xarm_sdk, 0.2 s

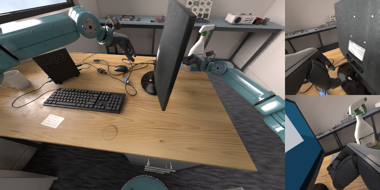R 745 -298 128, 43 82 -38, 88 -47 0, 0, tips 21 44 80, 17 48 124, 6 43 75. L 671 -8 212, -9 -52 -85, -97 23 -3, 15, tips 15 -26 125, 15 -68 125, 6 -43 74. Base. Camera 222 -8 441, 65 -7 -75, -10 -99 0
right.set_servo_cartesian([745.0, -298.3, 128.5, 179.6, -67.9, 62.6])
right.set_gripper_position(0)
right.move_thumb(21.0, 44.4, 80.4)
right.move_index(17.2, 47.7, 124.5)
right.move_middle(6.1, 43.1, 74.6)
left.set_servo_cartesian([670.9, -8.5, 212.1, -177.9, -31.5, -104.1])
left.set_gripper_position(133)
left.move_thumb(14.6, -25.9, 124.6)
left.move_index(15.4, -68.3, 125.4)
left.move_middle(6.3, -43.4, 73.8)
base.move(0.0, 0.0, 0.0)

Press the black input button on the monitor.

right.set_servo_cartesian([707.1, -297.3, 147.2, 180.1, -68.2, 62.5])
right.move_thumb(21.2, 44.1, 80.9)
right.move_index(16.9, 47.7, 124.7)
right.move_middle(6.1, 42.9, 74.6)
left.set_servo_cartesian([671.0, -8.5, 211.5, -177.9, -31.4, -104.1])
left.move_thumb(14.8, -26.0, 124.7)
left.move_index(14.9, -68.4, 125.3)
left.move_middle(6.2, -43.0, 73.6)
